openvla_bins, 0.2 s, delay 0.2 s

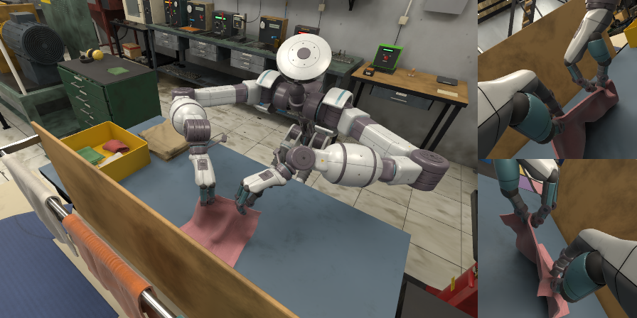R -116 145 914, -5 83 56, 19 56 -81, 0, tips 22 52 151, 32 70 155, 6 68 153. L 18 165 852, -37 83 42, 79 4 61, 0, tips 22 -50 152, 31 -69 154, 6 -64 153. Base. Camera 825, 5 -79 -61

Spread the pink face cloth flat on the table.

133 134 150 128 128 128 0 128 128 128 128 128 128 128 128 128 135 135 154 126 126 131 1 128 128 128 128 128 128 128 128 128 128 128 128
